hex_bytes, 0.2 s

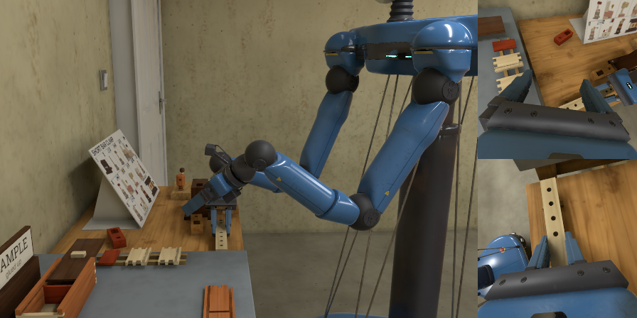R -54 502 1207, 2 79 -61, -100 -1 -5, 32. L -104 364 1062, -69 64 34, 44 0 90, 94. Base. Camera 540, 0 23 97, 100 0 0

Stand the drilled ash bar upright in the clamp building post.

83583B69F74781E6A3CEF800800800800800800000800800800
